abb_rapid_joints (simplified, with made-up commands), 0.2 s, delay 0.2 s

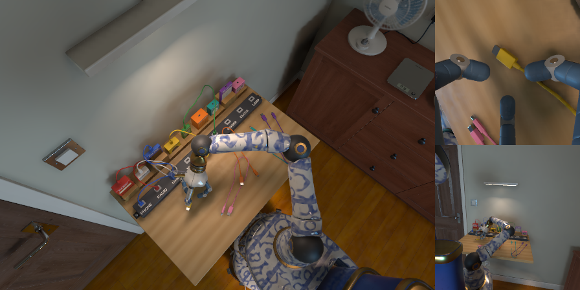R joints 47 67 92 95 146 -76 -70, 480 147 34, -24 53 -82, 33 -75 -58, 40, tips 0 -28 133, 24 14 133, -24 14 133. Torso joints 395. Base. Camera 271 229 1052, 26 -29 -92, -73 -68 0
MoveAbsJ [47.2,67.0,91.6,94.8,146.1,-76.3,-70.4], v10, fine, tool0;
g_MoveTo 40.2;
Set_thumb [0.0,-28.2,132.9];
Set_index [24.2,13.9,132.9];
Set_middle [-24.4,14.2,133.0];
Set_torso [395.1];
Set_base [0.0,0.0,0.0];

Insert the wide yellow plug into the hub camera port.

MoveAbsJ [42.6,69.0,90.0,92.1,144.8,-78.0,-73.7], v100, fine, tool0;
g_MoveTo 26.5;
Set_thumb [0.0,-21.2,132.9];
Set_index [17.2,9.7,133.0];
Set_middle [-17.4,10.0,133.0];
Set_base [0.0,0.1,0.0];
